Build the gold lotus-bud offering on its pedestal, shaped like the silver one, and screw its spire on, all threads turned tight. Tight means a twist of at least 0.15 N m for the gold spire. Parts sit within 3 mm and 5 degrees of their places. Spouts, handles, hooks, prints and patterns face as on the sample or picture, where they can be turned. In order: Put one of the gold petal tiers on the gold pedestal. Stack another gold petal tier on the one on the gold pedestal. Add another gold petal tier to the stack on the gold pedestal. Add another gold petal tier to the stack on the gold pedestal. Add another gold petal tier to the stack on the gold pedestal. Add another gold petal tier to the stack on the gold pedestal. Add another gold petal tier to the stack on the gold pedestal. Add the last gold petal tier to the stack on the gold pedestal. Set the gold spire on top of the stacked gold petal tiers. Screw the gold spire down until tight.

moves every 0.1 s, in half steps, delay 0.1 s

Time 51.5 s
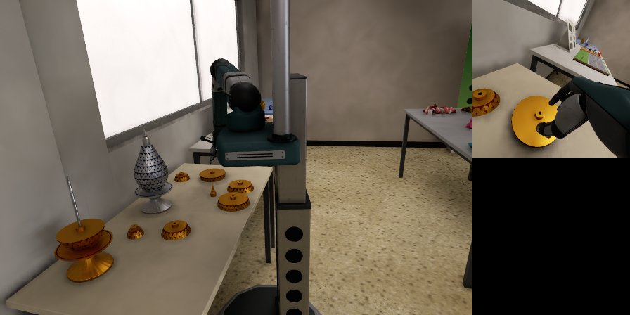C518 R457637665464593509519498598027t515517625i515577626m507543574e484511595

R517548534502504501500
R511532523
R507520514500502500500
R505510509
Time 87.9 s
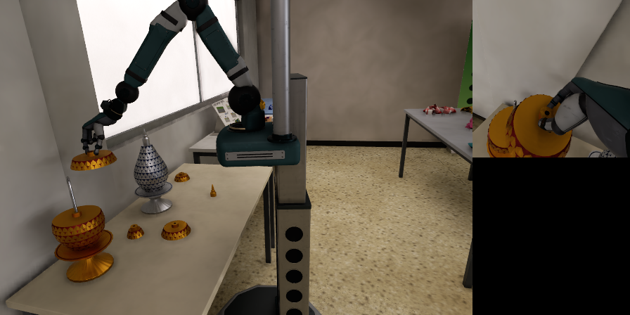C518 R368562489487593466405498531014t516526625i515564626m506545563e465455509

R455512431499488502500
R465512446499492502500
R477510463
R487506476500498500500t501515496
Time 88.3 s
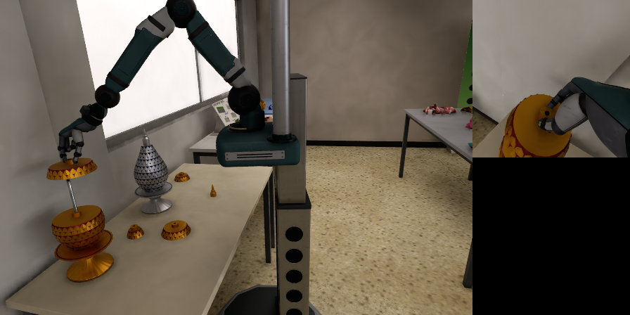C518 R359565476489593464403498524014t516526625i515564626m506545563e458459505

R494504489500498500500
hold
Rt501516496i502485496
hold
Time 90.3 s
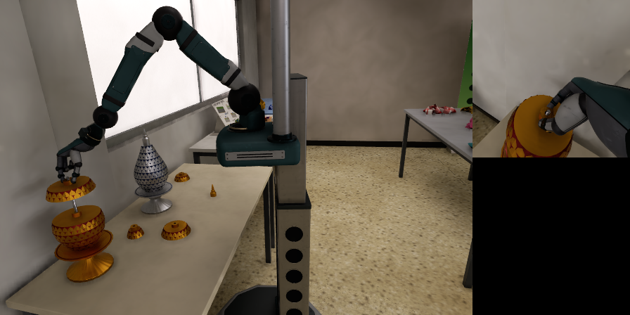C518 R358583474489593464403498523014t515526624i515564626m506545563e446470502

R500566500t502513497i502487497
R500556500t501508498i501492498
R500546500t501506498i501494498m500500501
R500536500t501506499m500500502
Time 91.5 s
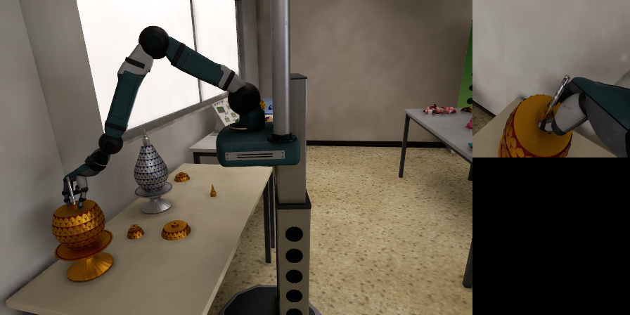C518 R357602474489593464403498523018t515523625i515567626m506545564e437480500

Rt500495500i500508500m500499507
Ri500505500m500498508
Rm500499506
Rm500500504
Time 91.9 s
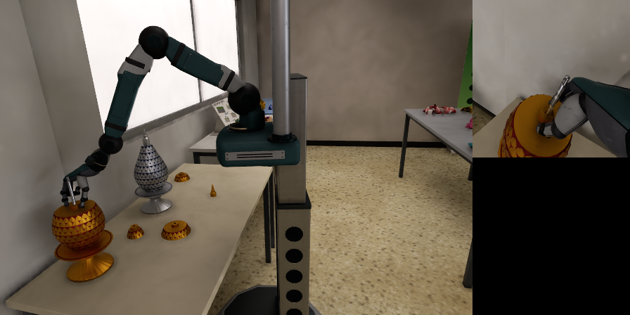C518 R357602474489593464403498523028t515517625i515576626m506543571e437480500

hold
hold
R506492507500502500500
R512484517
R526478530500504500500
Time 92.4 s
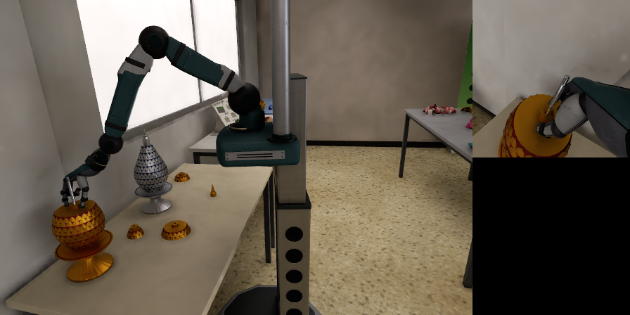C518 R358601475489593464403498523028t515517625i515576626m506543574e438478501

R542476544500506500500
R559482558500510500500
R573492567500512500500
R578510569500512500500
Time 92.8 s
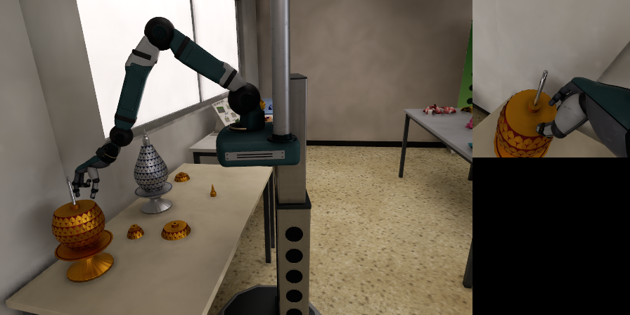C518 R368597485487593465404497529028t515517625i515576626m506543574e444471506

R581526564501512498500
R580542559501510498500
R579554554500510500500
R576562551500510500500
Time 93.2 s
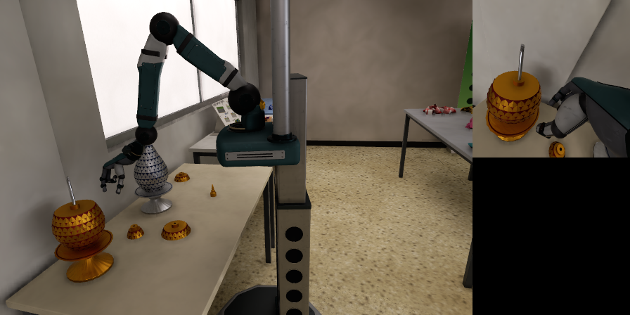C518 R385603498484593466407497536028t515517625i515576626m506543574e442472511

R575566548501512498500
R574568550500512500500
R573568547500512500500
R573568547500514500500
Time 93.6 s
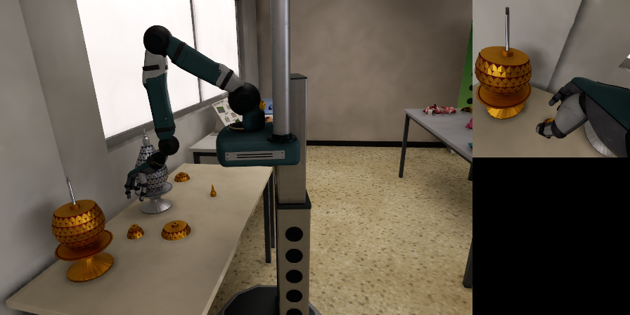C518 R401617508481593467410497544028t515517625i515576626m506543574e433484516

R572568549500516500500
R571568551500516500500
R571568551501518498500
R568564547501518498500
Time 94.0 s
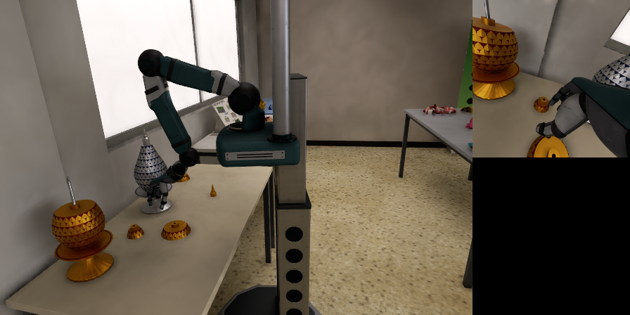C518 R416631518477593470416497554028t515517625i515576626m506543574e424504526

R563558545500518500500
R553548538500516500500
R541538530500514500500
R527526522500510500500
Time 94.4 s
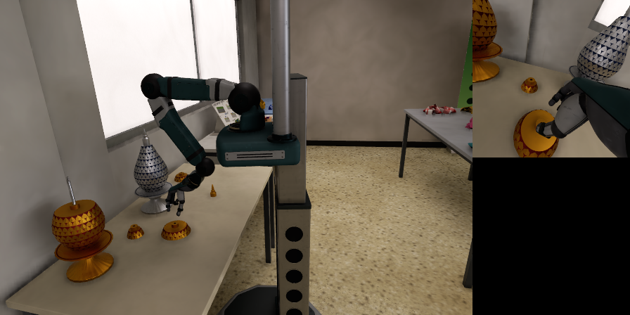C518 R428643526474593472423498564028t515517625i515576626m506543574e423521536

R517516515500506500500
R507508508
R503502503
hold
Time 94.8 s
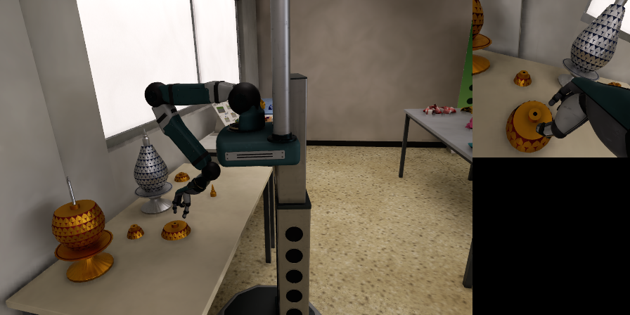C518 R431646528473593474426497567028t515517625i515576626m506543574e423524539

R500500500500500500500
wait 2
R495506497500498500500
R488512492500496500500
R484520488500494500500
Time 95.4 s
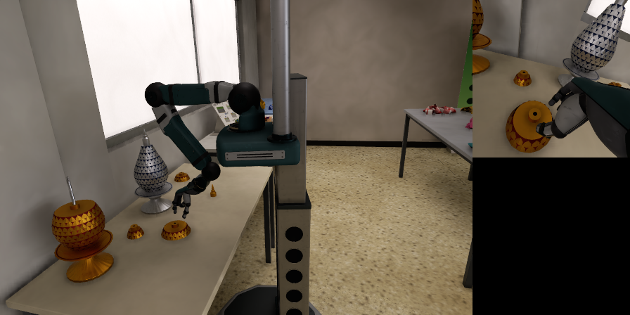C518 R430646528473593474425497567028t515517625i515576626m506543574e423525538

R482524487500494500500t500507500i500493500
R483526490500494500500t500513500i500487500
R486528491t500507500i500493500
R492524494500496500500t501506499i501493499m500500499
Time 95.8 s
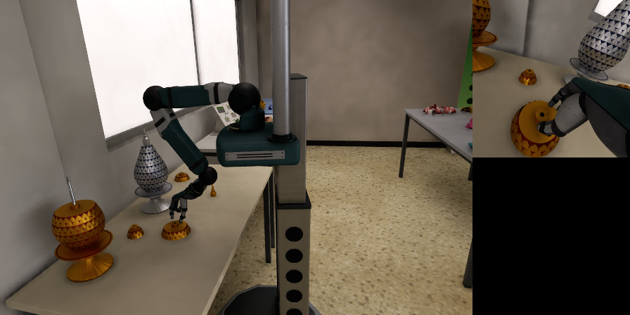C518 R427652526474593472423497563015t515525625i515568626m506543574e422529535

R493518497t500504500i500496500m499500500
R498512499t501505499i501493499
R500508500t501508498i501490497m500500497
Rt501511497i501488497
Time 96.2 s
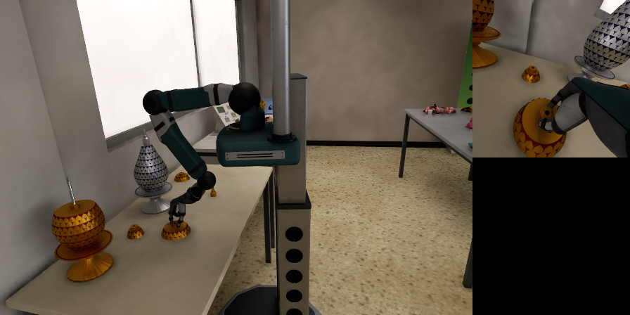C518 R426655525475593472422497562013t515526625i515566626m506543574e422531534

R500502500i501488497m501500497
Rt501513497i502486497m500500497
Rt501514497i502485496m500500497
R500500500t501515496i502484495m500500497
R498490499t501516496i502483495m500500497
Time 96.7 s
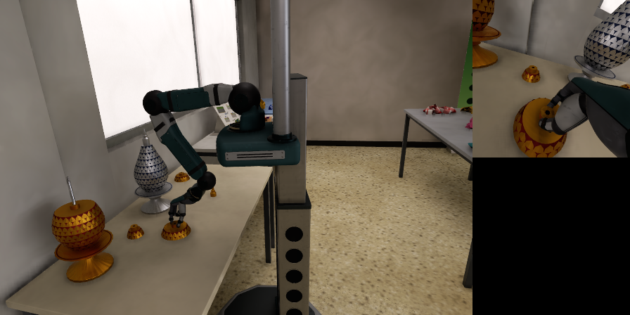C518 R426655525475593472422497562013t515527624i515566626m506544569e422531534

R496476498t502516496i503483495m500500497
R490454493500496500500t501511498i502488497m500500497
R482436487500494500500t501507498i501492498
R470420479500490500500m500501499
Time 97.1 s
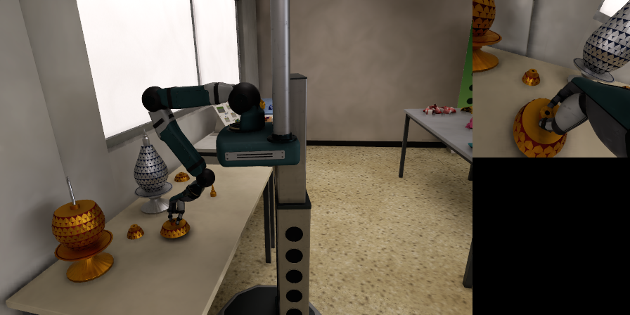C518 R424648524475593472421497561013t515526625i515565626m507544565e422521532

R462408473500488500500t501509498i501491498
R457404469500488500500t501512497i502489497
R456402466500488500500t501515497i502487496m500500499
R452404465500488500500t501516496i502485495
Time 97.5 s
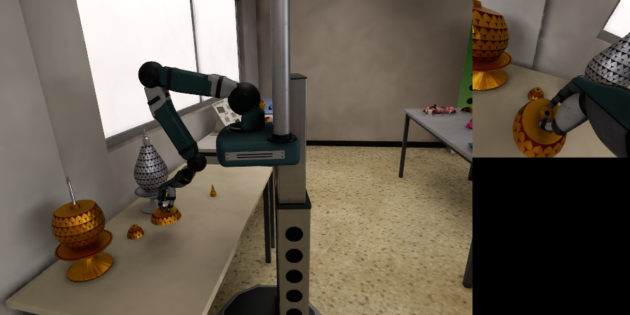C518 R416629518478593470416497554014t515526624i515565626m507545564e427495524

R451404464500488500500t502518496i503483495
R451404464500488500500t502518495m500501499
R451404464500490500500i503483495
R451406462500490500500t501517496
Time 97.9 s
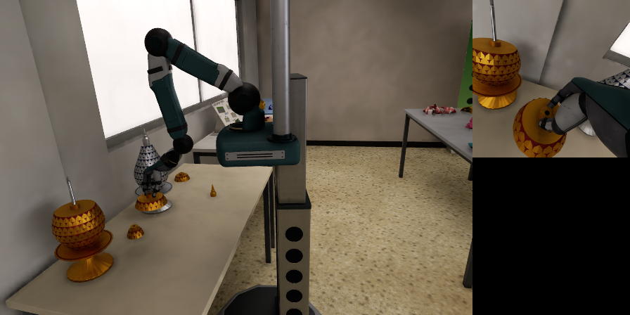C518 R406609511480593468412497547013t515527625i516565626m507545563e442472517

R450406461500490500500
R448408460500490500500t502515496i502484495
R448408460500490500500i502485496
R447410458500490500500t501514496i501486496
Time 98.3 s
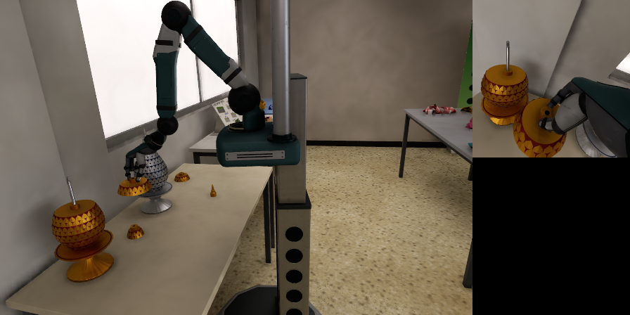C518 R395589504483593467408498540013t515527625i516565626m507545563e460457513

R446410455500490500500t501513497
R442414453500490500500t501512497i502487496
R437420451499490502500
R430436446499490502500
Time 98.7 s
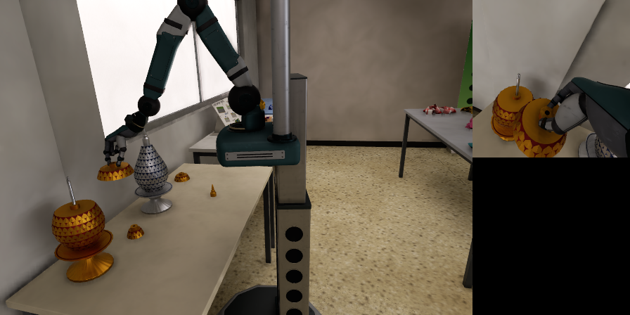C518 R384571494486593466406498533014t515527625i515565626m507545563e470452511

R424452440500490500500t501513497
R423476438498490499500t501516496i502485496
R427496439500492500500i502484495
R438508449499492502500t501517495
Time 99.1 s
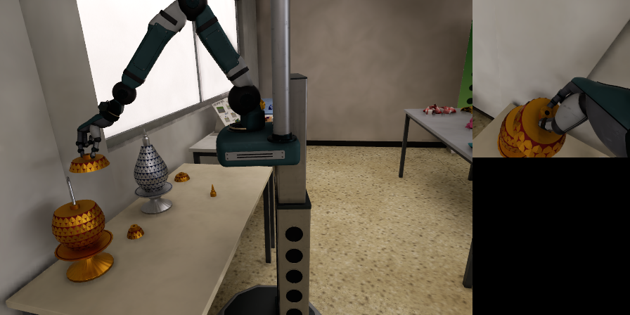C518 R368563482488593465404498527014t515527625i515565626m507545563e464455507

R450512459499494502500t501516496
R469512472t501515496i502485496
R481510484
R490504493
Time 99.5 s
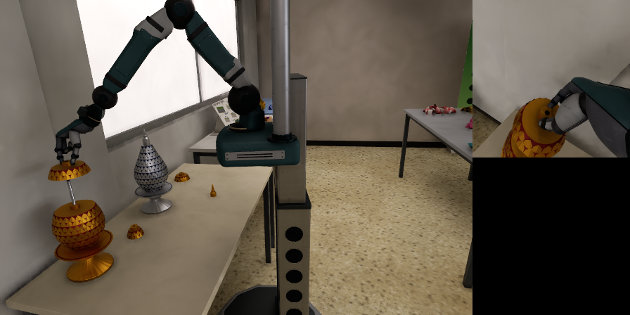C518 R359565475490593464403498523013t515527625i515565626m507545563e457460504

hold
Rt500514497i502486496
Rt500513497
Ri502487496
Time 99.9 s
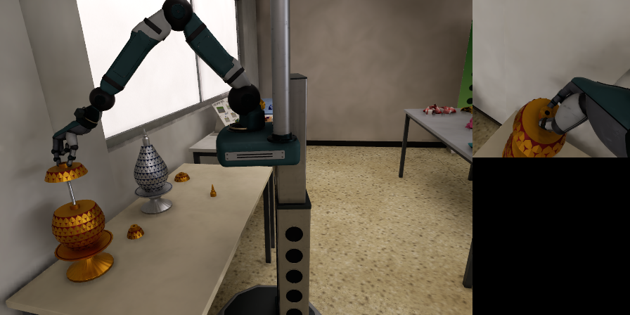C518 R358565474489593464403498523014t515527625i515565626m507545563e457460504

R500500500t501512497
R500502500i502488497
R500508500i502487497
R498514499t501514496i502486496
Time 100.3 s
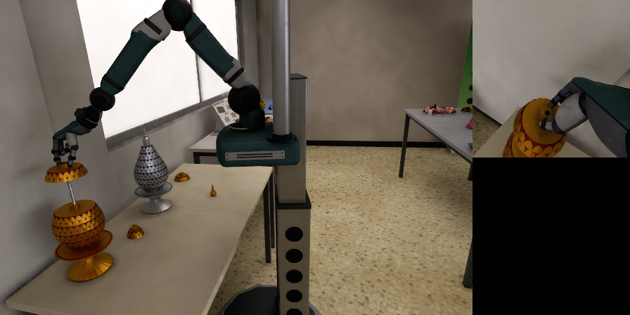C518 R358566474489593464403498523014t515526625i515565626m507545563e456460504

R500520500
R500520500t501513497i502487496
R500518500
R500516500
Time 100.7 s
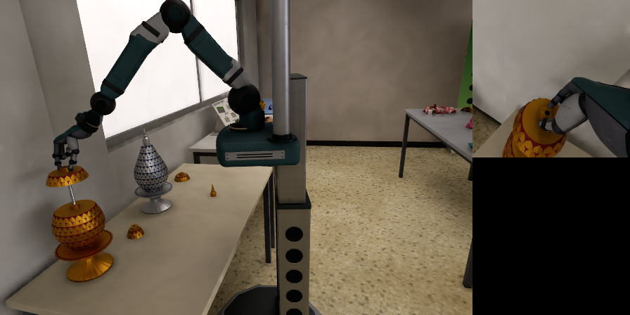C518 R358570474489593464403498523014t515526625i515565626m507545563e454462504

R500522500t502516496i503485496
R500526500
R500534500i502485496
R502546501
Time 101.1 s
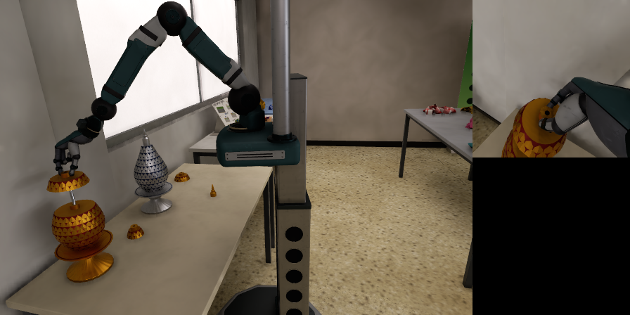C518 R357575474489593464403498523014t515526625i516565626m507545563e451465503

R500556500
R500562500t501514497i502486496
R500558500t501512497i502489497
R500548500t501508498i501492498
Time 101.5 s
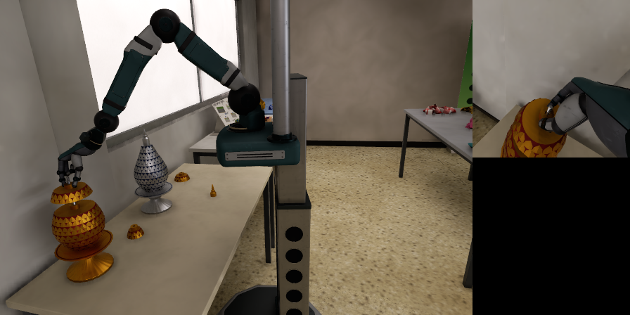C518 R358587474489593464403498523014t515526625i515565626m507545563e444471501

R500536500t501506499i501494499m500499502
R500526500m500499503
R500518500t501508498m500499503
R500510500t501506499i501495499
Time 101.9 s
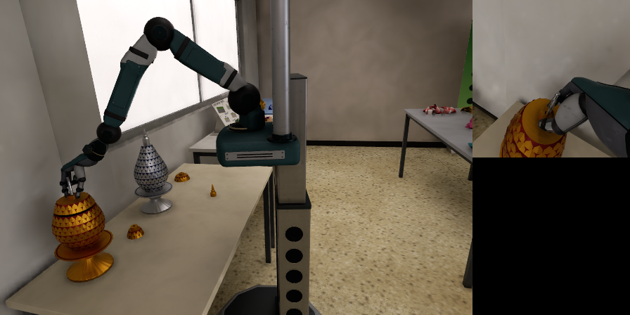C518 R358594474489593464403498523014t515526625i515566626m507544565e441475501

Rt500502500i500498500m500500499
R500502500t500499500i500501500
Rt500497500i500503500
Rt500495500i500505500
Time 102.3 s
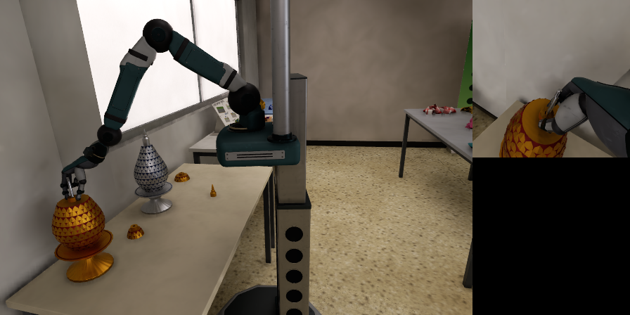C518 R358595474489593464403498523016t514524625i515567626m507544564e441475501

Rt501489499i500511499m500500502
Rt501494500i500508499m500500506
hold
Rt500501500m499500506
